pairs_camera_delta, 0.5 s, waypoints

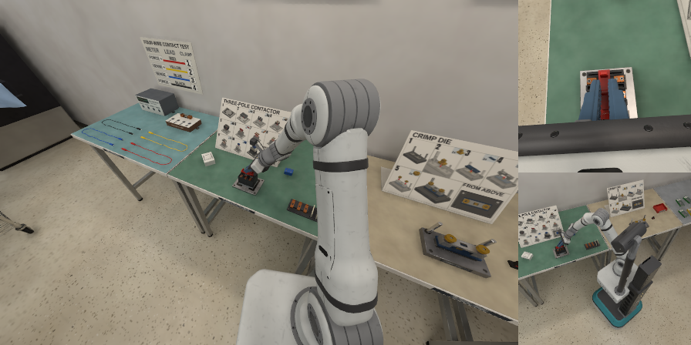R -55 -15 815, -60 31 73, 42 -65 63, 9. Base. Head 9 46. Camera 687, 0 -69 -72

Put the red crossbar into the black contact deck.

position x=+0 y=+7 z=+7 rotation rx=+0.0 ry=+0.0 rz=+0.1 grip=-9 | base forward=+0 left=+0 turn_left=+0.1
